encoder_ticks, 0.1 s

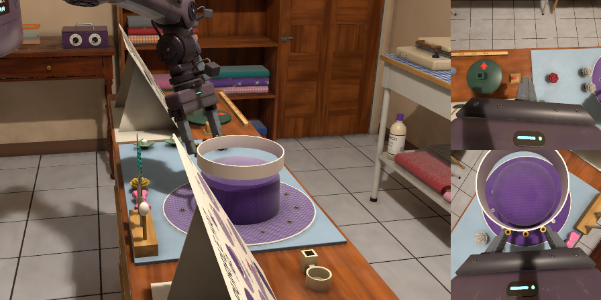R joints 93 14 -110 82 -78 -16 18, 555 -104 129, 30 -24 -92, -62 -78 0, 77. L joints 96 65 -107 110 -58 -23 -45, 547 292 182, 50 5 -87, 9 -100 0, 0. Torso joints 774. Base. Camera 587 -1229 546, 1 93 -36, 100 0 2
3108,2205,792,2982,1162,1867,2250,77,3146,2787,833,3295,1388,1786,1537,0,774,0,0,2048

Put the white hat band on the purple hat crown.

3102,2204,788,2975,1170,1863,2245,68,3146,2787,833,3295,1388,1786,1537,1,774,0,0,2048
